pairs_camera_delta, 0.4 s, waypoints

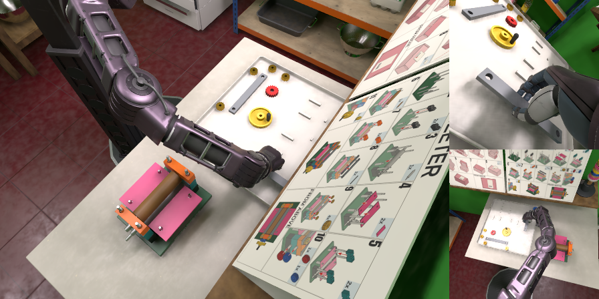R 103 49 835, 4 48 88, 63 -70 35, 17, tips 13 25 104, 20 55 105, 5 55 105, -8 34 51, -17 33 47. Base. Camera 802, -4 -48 -88

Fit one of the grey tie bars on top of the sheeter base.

position x=-28 y=+9 z=-49 rotation rx=+0.7 ry=+6.9 rz=+12.9 grip=-15 thumb thumb_x=+2 thumb_y=+15 thumb_z=-5 index index_x=-1 index_y=-9 index_z=-3 middle middle_x=+0 middle_y=-6 middle_z=-2 ring ring_x=-1 ring_y=+0 ring_z=-3 little little_x=+0 little_y=+0 little_z=-3 | base forward=+0 left=+0 turn_left=+0.0
